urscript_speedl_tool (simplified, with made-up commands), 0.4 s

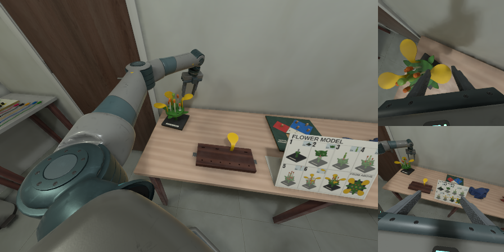R 466 35 -79, 4 62 78, 100 -2 -4, 128. L -7 463 804, -19 96 20, 90 9 43, 68. Base. Head 39 44. Camera 1514, 0 70 72, 100 0 0

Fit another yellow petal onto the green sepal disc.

right: speedl(in_tool([0.000, 0.000, 0.000, 0.00, 0.00, 0.00]), a=5)
right: rq_move(0)
left: speedl(in_tool([-0.002, -0.004, 0.019, 0.00, -0.02, -0.05]), a=5)
left: rq_move(132)
set_base([0.000, 0.000, 0.000])
set_head([0.00, 0.00])
